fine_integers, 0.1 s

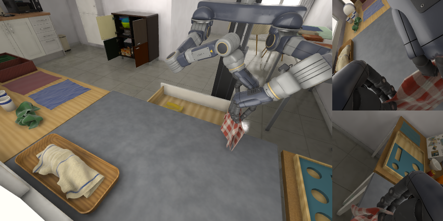R 452 120 992, 0 0 -100, 6 100 0, 0, tips 15 33 124, 25 47 125, 4 49 125, -13 48 122, -27 49 110. L 587 120 993, 0 0 -100, -8 100 0, 0, tips 14 -35 124, 24 -49 125, 4 -50 126, -12 -47 122, -27 -49 110. Base. Camera 1081 73 1364, -69 -35 -64, -46 89 1
45230,11963,99241,-1003,-31393,-4,45,1458,3287,12430,2471,4746,12476,410,4918,12497,-1286,4800,12200,-2719,4917,10963,58700,12006,99331,1242,-31374,56,27,1419,-3469,12424,2428,-4949,12545,434,-5042,12614,-1238,-4708,12157,-2713,-4888,10954,0,0,0

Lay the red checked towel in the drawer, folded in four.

42874,10831,99273,-1008,-31421,33,0,1696,5505,11642,2006,3741,11998,458,4334,12201,-1264,4705,12158,-2721,4948,10960,56492,10893,99248,1239,-31378,50,0,1697,-5679,11615,2002,-3728,11960,473,-4260,12233,-1232,-4764,12157,-2705,-4929,10913,5,0,0
